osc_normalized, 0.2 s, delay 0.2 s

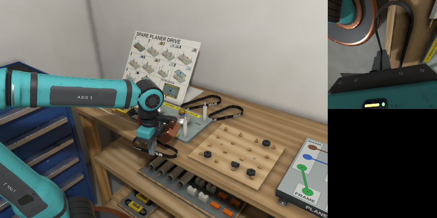R 305 -198 14, 0 0 -100, 100 5 0, 3. Camera -297 -589 612, 75 42 -51, 46 -89 -5

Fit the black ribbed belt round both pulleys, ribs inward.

[-0.004, -0.002, 0.126, 0.000, 0.000, 0.000, 1.00]
